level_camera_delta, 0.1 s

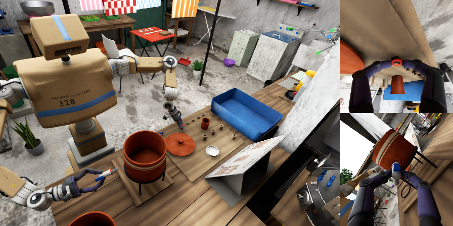R -235 739 414, 90 -13 43, 33 84 -44, 14, tips 0 -15 145, 0 15 146. L 165 890 905, 50 87 2, -5 0 100, 21, tips 0 20 130, 0 -17 131. Base. Camera 907, 6 65 76, 100 -9 0

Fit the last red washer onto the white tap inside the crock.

R514494512499502504486t500525486i500462476 L500501500500500500486t500498500i500504499 B500500500
